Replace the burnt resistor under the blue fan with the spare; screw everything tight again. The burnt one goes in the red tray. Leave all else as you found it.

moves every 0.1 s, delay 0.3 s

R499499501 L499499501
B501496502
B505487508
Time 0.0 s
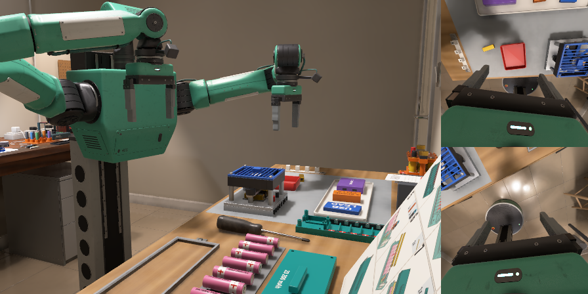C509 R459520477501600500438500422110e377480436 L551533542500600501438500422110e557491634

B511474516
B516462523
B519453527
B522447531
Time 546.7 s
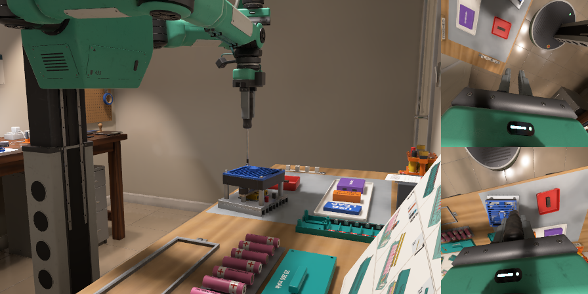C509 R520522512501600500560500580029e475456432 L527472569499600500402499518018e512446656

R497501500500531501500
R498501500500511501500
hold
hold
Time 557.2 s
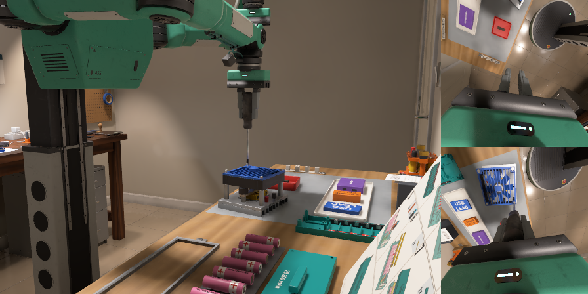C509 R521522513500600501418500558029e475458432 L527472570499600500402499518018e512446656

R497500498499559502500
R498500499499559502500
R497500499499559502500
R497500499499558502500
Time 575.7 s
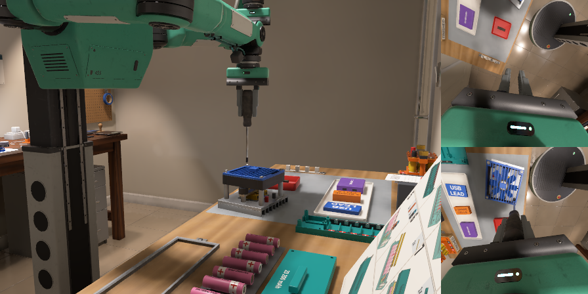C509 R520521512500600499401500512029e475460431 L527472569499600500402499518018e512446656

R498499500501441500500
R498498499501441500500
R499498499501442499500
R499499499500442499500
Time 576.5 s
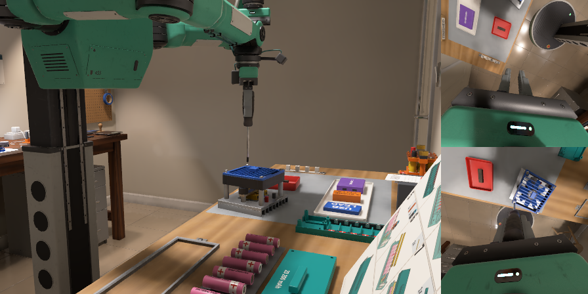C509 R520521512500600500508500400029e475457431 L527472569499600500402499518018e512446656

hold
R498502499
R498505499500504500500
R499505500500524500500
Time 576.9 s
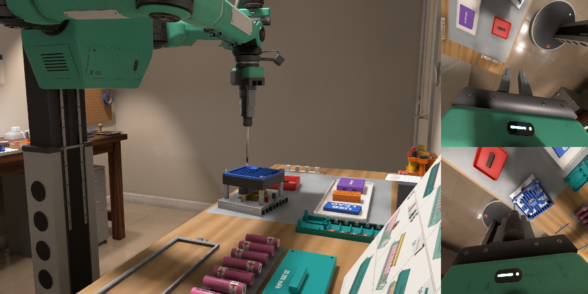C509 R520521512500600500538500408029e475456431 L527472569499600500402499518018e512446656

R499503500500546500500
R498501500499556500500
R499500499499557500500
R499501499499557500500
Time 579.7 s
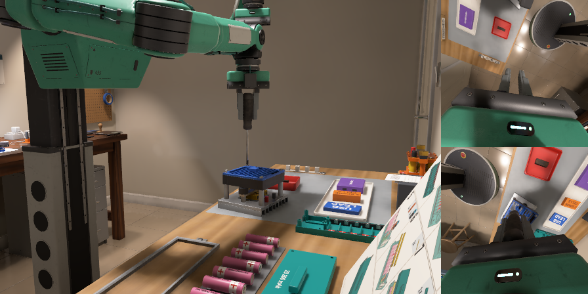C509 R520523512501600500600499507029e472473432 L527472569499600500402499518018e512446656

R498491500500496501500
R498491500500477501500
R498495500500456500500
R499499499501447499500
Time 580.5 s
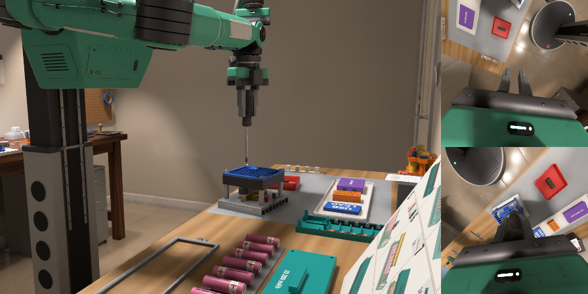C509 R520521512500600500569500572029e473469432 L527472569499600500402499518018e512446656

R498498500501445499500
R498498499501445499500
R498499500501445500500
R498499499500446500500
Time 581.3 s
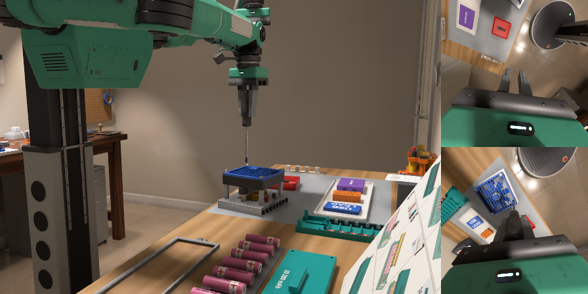C509 R520521512500600499423500564029e474463432 L527472569499600500402499518018e512446656

R498499499500449499500
R498499500500469500500
R498498500500489500500
hold
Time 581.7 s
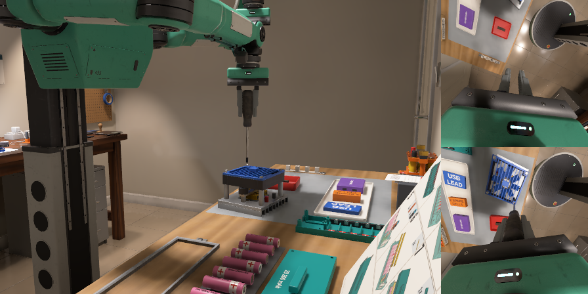C509 R520521512500600500400500497029e474461431 L527472569499600500402499518018e512446656

hold
hold
R499500501
R499502502
R499503502
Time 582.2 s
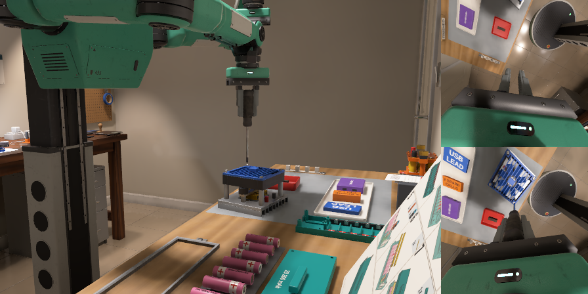C509 R520521512500600500402500478029e474460431 L527472569499600500402499518018e512446656

R499504501
R498504500
R498504499500503500500
R498502499500517500500
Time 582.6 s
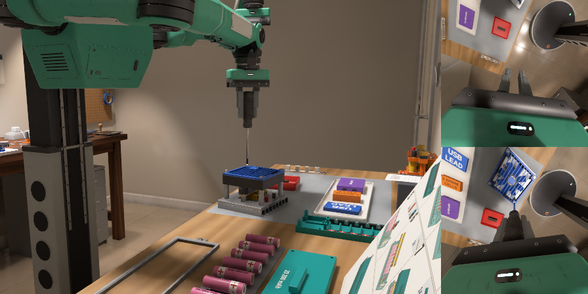C509 R520522513500600500402500479029e475461432 L527472569499600500402499518018e512446656

R499502499500532500500
R499502499500539501500
R499502499500540501500
R498502499500540500500
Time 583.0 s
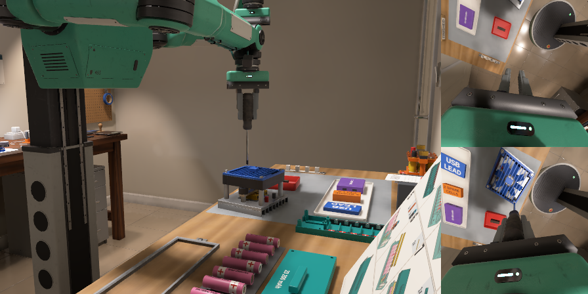C509 R520523513501600500400501496029e475462432 L527472569499600500402500518018e512446656

R498502499500538500500
R498502499500524500500
hold
R498502500500502501500
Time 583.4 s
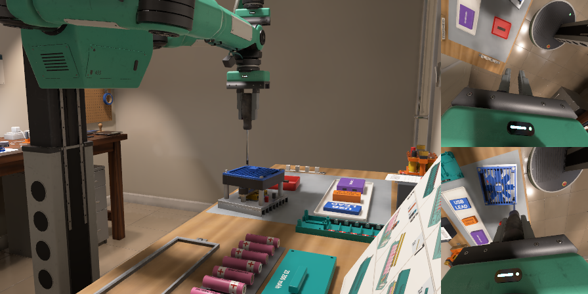C509 R520523513501600500418501557029e474464432 L527472569499600500402499518018e512446656

hold
hold
hold
hold
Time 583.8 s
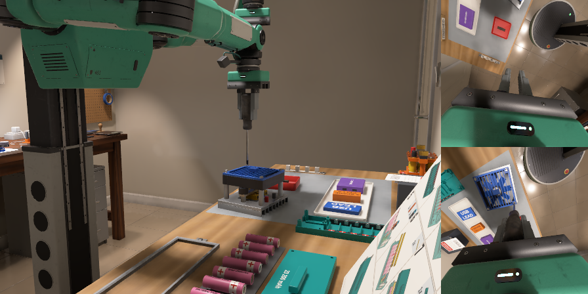C509 R520523513500600499422501563029e474464433 L527472569499600500402499518018e512446656

hold
R497502499500515500500
R497502499500526500500
R498502499500519501500
R498502499500508501500
hold
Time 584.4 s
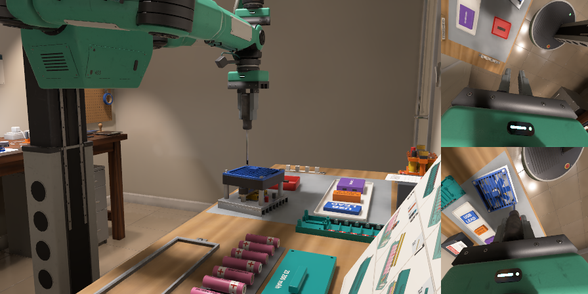C509 R520523513501600499432501573029e474464432 L527472569499600500402499518018e512446656

hold
hold
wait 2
R498502499500514501500
R498502499500526501500
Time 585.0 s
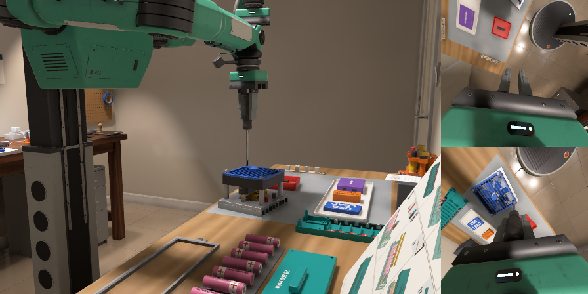C509 R520523513501600499441501581029e474465432 L527472569499600500402499518018e512446656

R497502499500520501500
hold
hold
hold
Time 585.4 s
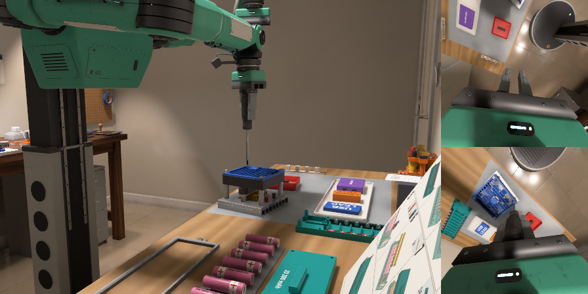C509 R520523513501600499459501591029e474465432 L527472569499600500402499518018e512446656

R498496500
R497492499500500501500
R495490497501491501500
R494492495501479500500
R492496491500469500500
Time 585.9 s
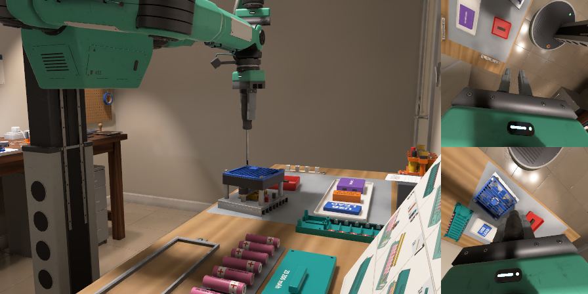C509 R520523513500600499461501592029e474465432 L527472569499600500402499518018e512446656

R491498489500463500500
R491497488501456500500
R490497487501451500500
R489497486500449500500
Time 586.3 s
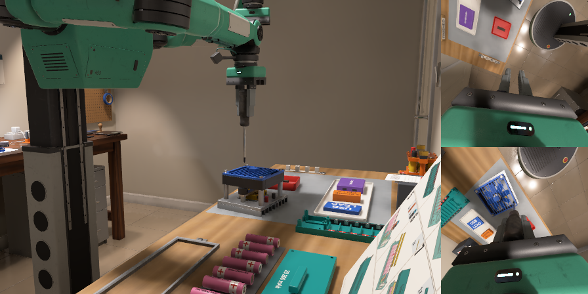C509 R518520510500600500427500568029e473463429 L527472569499600500402500518018e512446656

R488497486500448499500
R488496487500447499500
R489496486500447500500
R489497486500447501500
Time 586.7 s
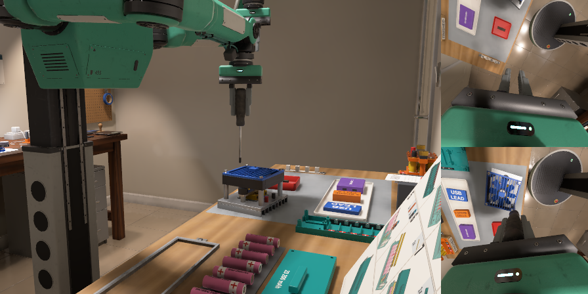C509 R513519504500600500400500498029e469460422 L527472569499600500402499518018e512446656

R489497486501447500500
R489496487501448500500
R489496487500449500500
R490497488500454500500
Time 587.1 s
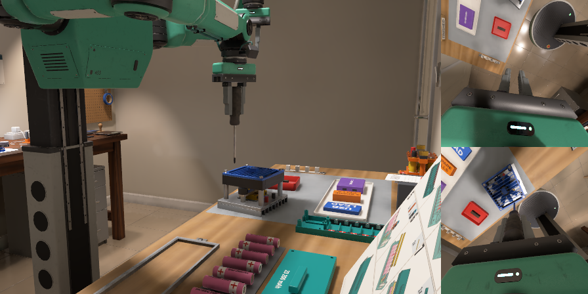C509 R509518498500600500432500427029e466458416 L527472569499600500402499518018e512446656

R491498489501459500500
R492498490500465500500
R493498493500473500500
R496498496500485500500
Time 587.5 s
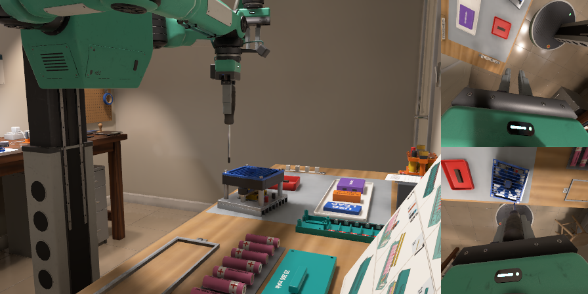C509 R505517493500600501495501400029e462456411 L527472569499600500402499518018e512446656

hold
hold
R498499500500500499500
hold
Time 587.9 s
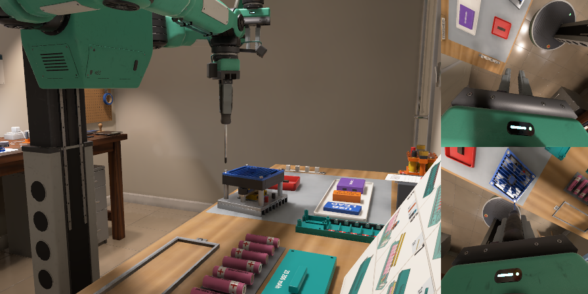C509 R504517491500600500521500402029e460456409 L527472569499600500402499518018e512446656

hold
hold
R499501499500509500500
R499503499500518500500
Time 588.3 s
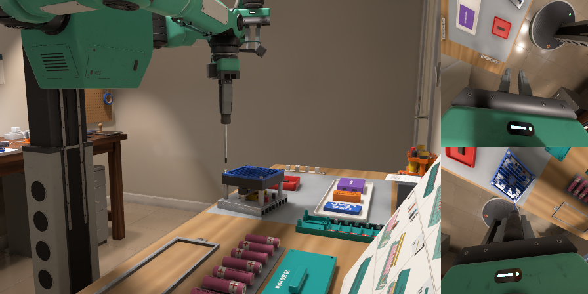C509 R504517491500600500521500402029e460455409 L527472569499600500402499518018e512446656

R499504499500526500500
R499505499500531500500
R499504499500529500500
R498503499500522500500
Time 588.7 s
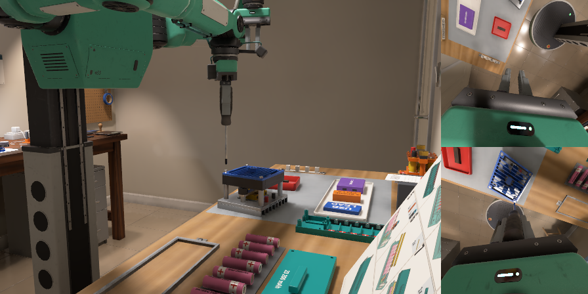C509 R504518491500600500503500400029e460456409 L527472569499600500402499518018e512446656

R498503500500512500500
R498504500500508500500
R499504500500523500500
R499503499500543500500
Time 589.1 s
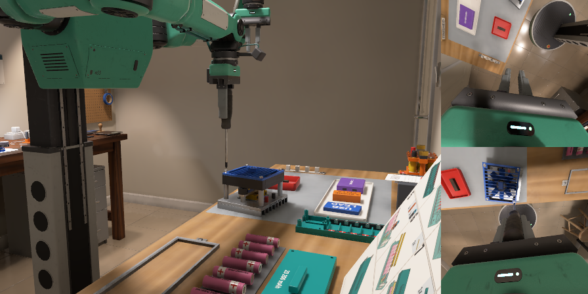C509 R504521491500600500464500407029e460459409 L527472569499600500402499518018e512446656

R499501499500551500500
R499501499499553500500
R499501499499554500500
R499501499499555500500e501503502
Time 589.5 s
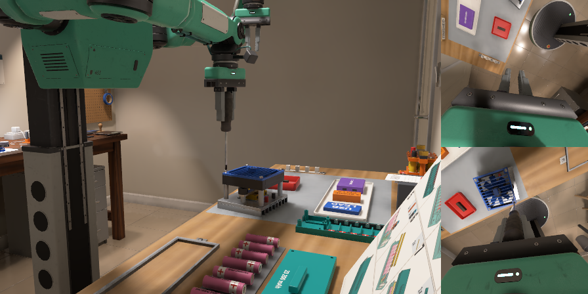C509 R504522491500600501428500430029e460461409 L527472569499600500402499518018e512446656

R499501498499554501500
R499501498499554501500
R498501498499554500500
R498500499498554500500
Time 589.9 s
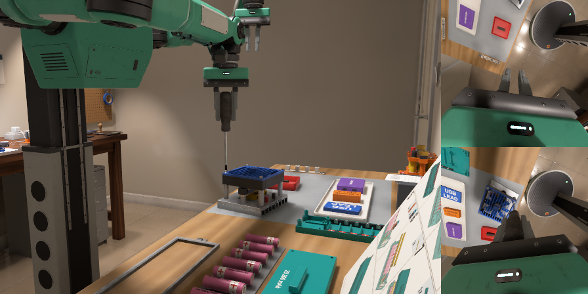C509 R504522491500600501400500505029e460463409 L527472569499600500402499518018e512446656

R498500499499554501500
R498500498499554501500
R498500498499554501500
R498500499499554501500
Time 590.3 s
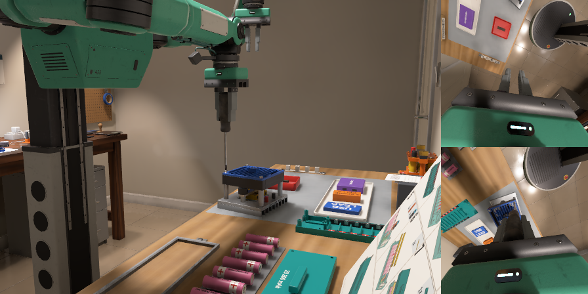C509 R505522491501600500435500576029e459466410 L527472569499600500402499518018e512446656

R498500499499554502500
R498500499499555502500
R497500499499554501500
R497500499500553501500
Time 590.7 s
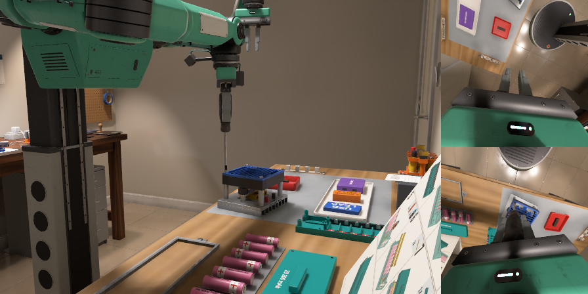C509 R505522491501600500511500599029e458470410 L527472569499600500402499518018e512446656

R497500499500554501500
R498500500500551501500
R498499500500532501500
hold
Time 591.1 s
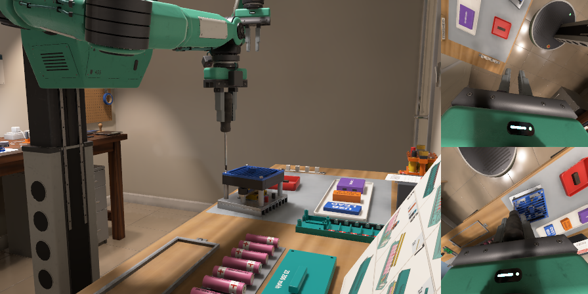C509 R504522491501600500586500551029e457475411 L527472569499600500402499518018e512446656

hold
hold
R498496500
R498493500500496500500
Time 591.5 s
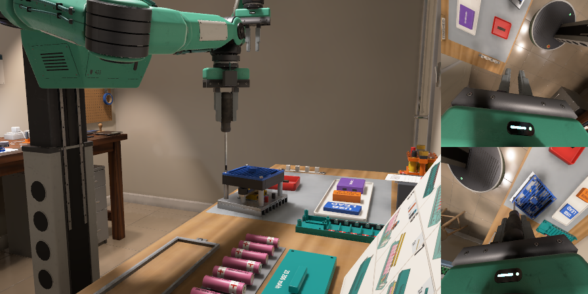C509 R504522491500600500597500525029e457477411 L527472569499600500402499518018e512446656

R498493500501476500500
R499497500501454500500
R499499499500443500500
R499499499500442499500
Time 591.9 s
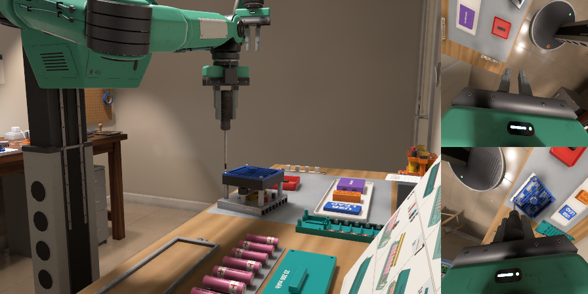C509 R504521491500600500595500532029e458476411 L527472569499600500402499518018e512446656

R499499500501442499500
R498499500501442499500
R498498500500442499500
R498498499500441500500
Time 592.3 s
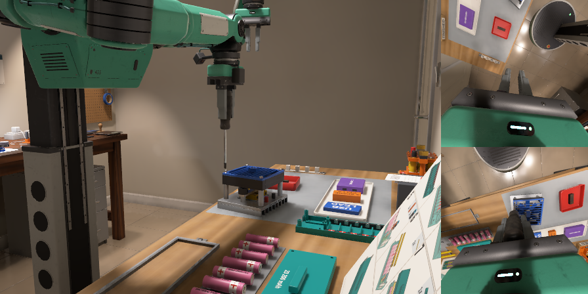C509 R504521491500600500529500596029e459471410 L527472569499600500402499518018e512446656

R499499500501441500500e502488499
R499499500501441500500
R498499499500442499500
R498499500501441499500
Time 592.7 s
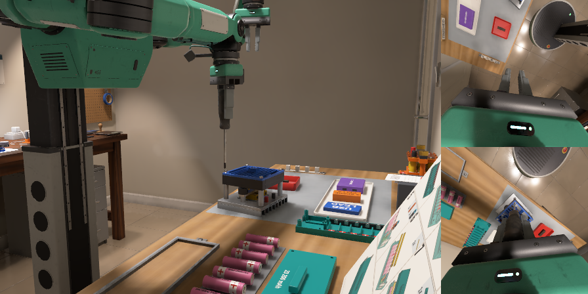C509 R504520491500600500454500589029e459468410 L527472569499600500402499518018e512446656

R498499500501441500500
R498499499500442500500
R499499500500442499500
R498499500501441500500
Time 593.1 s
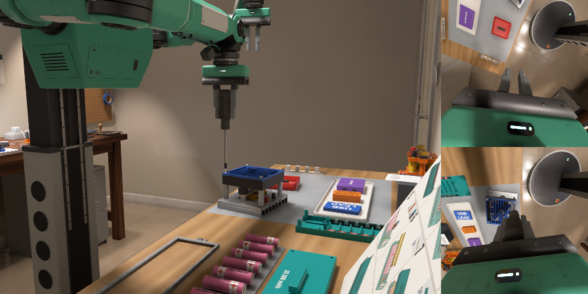C509 R504521491500600500402500520029e460464410 L527472569499600500402499518018e512446656

R498499499501442500500
R498499499501442499500
R498499499500441499500
R499499499500441500500
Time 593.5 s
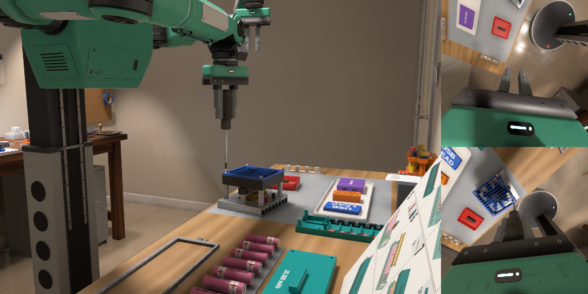C509 R504521491500600500422500437029e460461410 L527472569499600500402499518018e512446656

R499499500500441500500
R498499500500446500500
R498499499500466500500
R498498499501488500500
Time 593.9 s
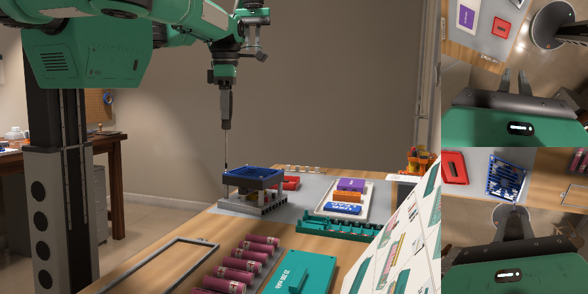C509 R504521491500600500499500400029e460459409 L527472569499600500402499518018e512446656

hold
R499499500500500499500
hold
hold
